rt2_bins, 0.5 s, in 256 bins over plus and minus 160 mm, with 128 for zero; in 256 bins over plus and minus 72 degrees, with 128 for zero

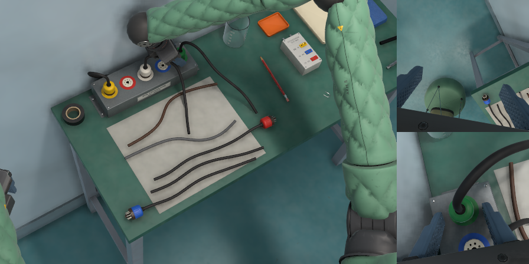R 652 -672 72, -38 -33 -86, -66 76 0, 55. L 875 -33 319, 0 0 -100, 0 -100 0, 110. Camera 504 235 1424, 2 -45 -89, -97 -22 9

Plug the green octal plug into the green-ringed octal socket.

0 137 138 153 128 128 128 129 128 128 128 128 128 128 0
